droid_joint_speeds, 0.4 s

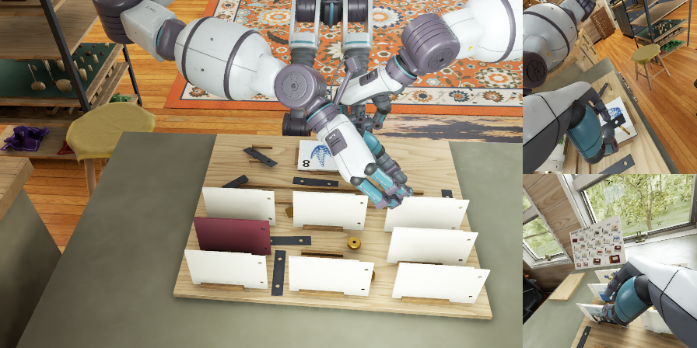R joints 110 34 -92 101 -137 32 -73, 811 119 145, 0 77 -64, 100 0 -1, 15, tips 21 40 153, 30 77 154, 6 76 154. L joints 112 51 -91 118 95 -52 -25, 593 53 91, 0 0 -100, -5 100 0, 6, tips 24 -39 133, 27 -74 136, 9 -55 79. Torso joints 370. Base. Camera 1431 -30 772, -71 -11 -70, -11 99 -5

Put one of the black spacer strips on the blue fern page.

[0.00, 0.00, 0.00, 0.00, 0.00, 0.00, 0.00, 0.87, 0.000, 0.000, 0.000, 0.000, 0.000, 0.000, 0.000, 0.000, 0.000, -0.03, 0.03, 0.02, 0.03, -0.01, 0.05, -0.07, 1.00, 0.000, 0.000, 0.000, 0.000, 0.000, 0.000, 0.000, 0.000, 0.000, 0.000, 0.000, 0.000, 0.000]
